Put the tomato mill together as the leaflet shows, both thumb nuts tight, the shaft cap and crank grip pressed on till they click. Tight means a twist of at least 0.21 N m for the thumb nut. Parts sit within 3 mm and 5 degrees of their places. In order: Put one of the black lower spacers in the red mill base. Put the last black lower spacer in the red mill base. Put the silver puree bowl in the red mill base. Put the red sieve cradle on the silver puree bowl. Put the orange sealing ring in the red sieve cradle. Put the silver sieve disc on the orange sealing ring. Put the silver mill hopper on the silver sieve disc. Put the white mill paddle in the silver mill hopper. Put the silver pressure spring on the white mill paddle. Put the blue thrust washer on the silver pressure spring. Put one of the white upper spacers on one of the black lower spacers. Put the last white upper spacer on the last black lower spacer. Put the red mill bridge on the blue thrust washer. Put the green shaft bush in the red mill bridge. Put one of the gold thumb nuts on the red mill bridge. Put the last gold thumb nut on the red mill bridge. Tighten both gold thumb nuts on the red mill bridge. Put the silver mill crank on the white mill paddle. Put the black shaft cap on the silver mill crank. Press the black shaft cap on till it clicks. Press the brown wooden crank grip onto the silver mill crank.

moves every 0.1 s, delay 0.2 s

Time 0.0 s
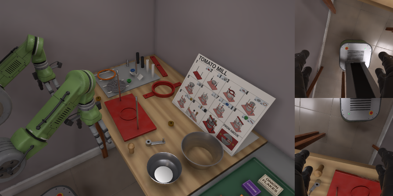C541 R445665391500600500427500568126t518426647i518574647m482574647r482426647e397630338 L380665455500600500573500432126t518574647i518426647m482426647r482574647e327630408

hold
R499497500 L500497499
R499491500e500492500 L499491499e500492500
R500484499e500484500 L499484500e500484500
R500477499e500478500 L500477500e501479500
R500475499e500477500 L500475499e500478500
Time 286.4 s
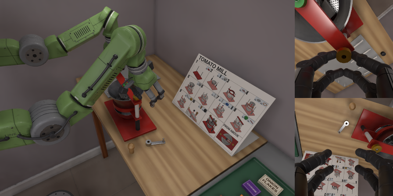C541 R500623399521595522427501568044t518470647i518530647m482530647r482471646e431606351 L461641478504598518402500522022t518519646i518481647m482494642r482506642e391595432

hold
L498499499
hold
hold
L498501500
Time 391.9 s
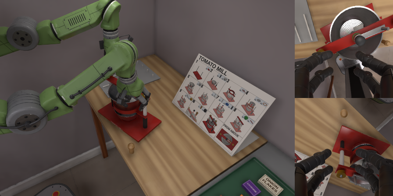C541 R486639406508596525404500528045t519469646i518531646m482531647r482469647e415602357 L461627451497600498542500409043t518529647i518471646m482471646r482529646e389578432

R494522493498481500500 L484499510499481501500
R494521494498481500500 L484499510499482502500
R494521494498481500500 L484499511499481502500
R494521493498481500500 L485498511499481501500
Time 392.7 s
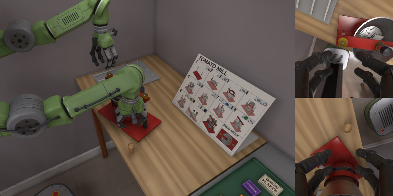C541 R482658401494598521404500472045t519469646i518531646m482531647r482469647e415605356 L449627460496600494584500446044t518530647i518470646m482470646r482530646e382583437

R493522493498481499500 L484500510499482501500
R494521493499481499500 L484498511499481501500
R494520494499482498500 L484499510498481501500
R494519495499483499500 L485498510498481501500
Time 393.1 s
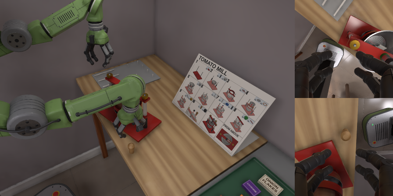C541 R479668398489598516416500446045t519469646i518531646m482531647r482469647e415606356 L443626465498600491596500471044t518530647i518470646m482470646r482530646e377583439

R495514496499487499500 L484499510498481500500
R497509497499492499500 L484499511499481500500
R497504498499496499500 L484499510499482500500
Re500520500 L484498510498481500500e487489503
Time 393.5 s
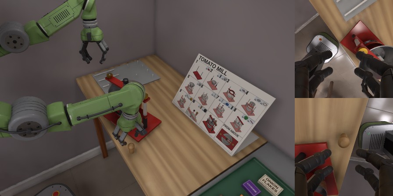C541 R478675396487598512430500429045t519469646i518531646m482531647r482469647e415607356 L437626469501599488600499499044t518530647i518470646m482470646r482530646e373586441

L485499510498481500500e486488503
L485499510498481500500e487495503
L485498510498482500500
L485500510499483500500
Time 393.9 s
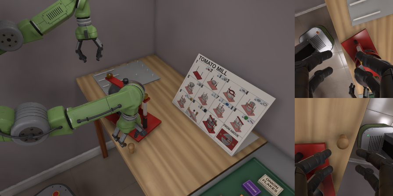C541 R477676395487599512432500427045t519469646i518531646m482531647r482469647e415613356 L431626474504599486596499527044t518530647i518470646m482470646r482530646e367585442

L490500506499489500500
hold
hold
hold
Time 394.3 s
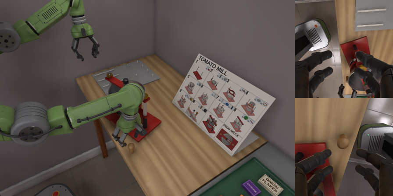C541 R477676395487599511432500427045t519469646i518531646m482531647r482469647e415612356 L427626477508599485589500546044t518530647i518470646m482470646r482530646e362586443

hold
hold
R499499500 L498499500
hold
R499500500
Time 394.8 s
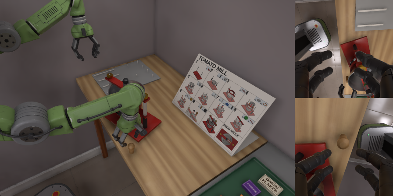C541 R478676395487599511432500427045t519469646i518531646m482531647r482469647e415612356 L427626477507599485589500546044t518530647i518470646m482470646r482530646e362586443

R499500500
hold
L498499500500498500500
L493499504500492500500e495501500
L487499508500485499500e490502500
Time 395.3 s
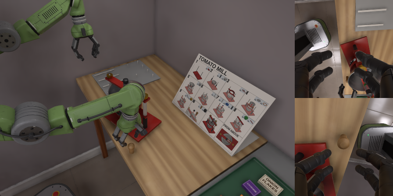C541 R478676396487599511432500427045t519469646i518531646m482531647r482469647e415613356 L427626477507599485589500546044t518530647i518470646m482470646r482530646e362586443

L484498509499481499500
L483499509498481499500
L484499510499481499500
L485499510499481499500
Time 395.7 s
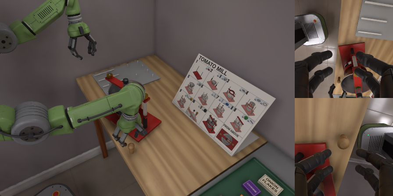C541 R478676396487599512432500427045t519469646i518531646m482531647r482469647e415612356 L423625480512598487576500564044t518530647i518470646m482470646r482530646e359587442

L485499510499481499500
L485499510499481499500
L485499509499481499500
L484499509499481499500
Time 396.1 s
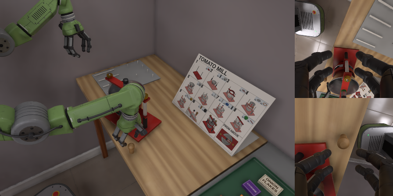C541 R478676396487599511432500427045t519469646i518531646m482531647r482469647e415612356 L416625485517598489555500583044t518530647i518470646m482470646r482530646e354591443

L485499509499482499500
L485499510500482499500
L485499510500481499500
L485499509500481499500
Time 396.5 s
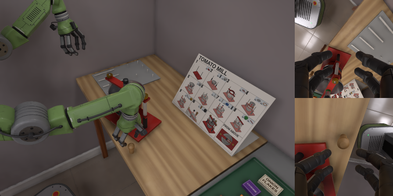C541 R478676396487599511432500427045t519469646i518531646m482531647r482469647e415612356 L411624489521597493530500595044t518530647i518470646m482470646r482530646e350595442

L485499509500481498500
L485499509500481498500
L485499509499481499500
L485498510500481499500
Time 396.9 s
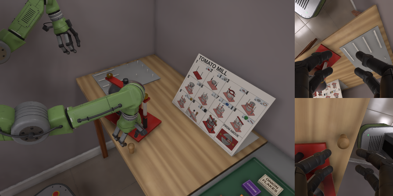C541 R478676396487599511432500427045t519469646i518531646m482531647r482469647e415612356 L405624494525597500502500600044t518530647i518470646m482470646r482530646e346600442

L485499509500482499500e493504498
Re501503500 L485500509500482499500e493502495
L486499509501481499500
L486499509501481499500
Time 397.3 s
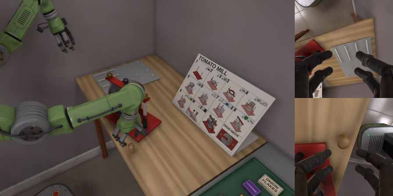C541 R478676396487599511432500427045t519469646i518531646m482531647r482469647e415612356 L399624498526596506475500597044t518530647i518470646m482470646r482530646e343603441

L485498509501481499500e495504497
L485499509501481499500e495502497
L486499509501481498500
L486499508501482499500
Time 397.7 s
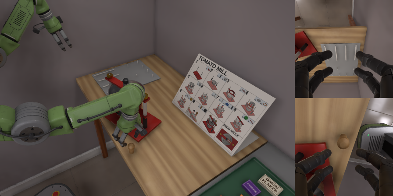C541 R478676396487599511432500427045t519469646i518531646m482531647r482469647e415613356 L393624502524596515448500586044t518530647i518470646m482470646r482530646e340604440

L488499507501485499500
L492499505500489499500
L495499503500494500500
hold
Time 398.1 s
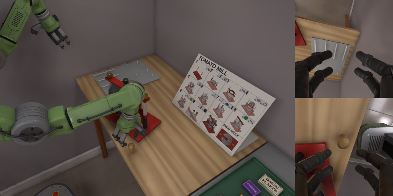C541 R478676396487599511432500427045t519469646i518531646m482531647r482469647e415613356 L388624506522595522429500571044t518530647i518470646m482470646r482530646e339606439

hold
hold
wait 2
L500500498
hold
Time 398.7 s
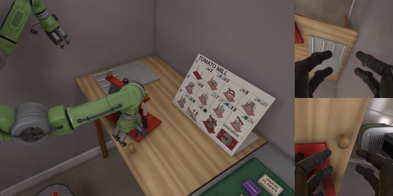C541 R478676396487599511432500427045t519469646i518531646m482531647r482469647e415613356 L387623507521595522427500568044t518530647i518470646m482470646r482530646e339606439

hold
hold
R500510499
R500520499
R500525499
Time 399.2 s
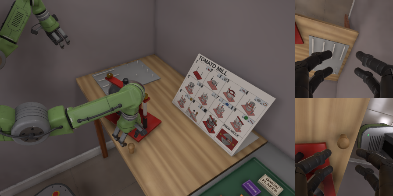C541 R478676396487599511432500427045t519469646i518531646m482531647r482469647e415613356 L387624507521595522427500568044t518530647i518470646m482470646r482530646e339607439

R500525499
R499523499
R499519499
R499513499
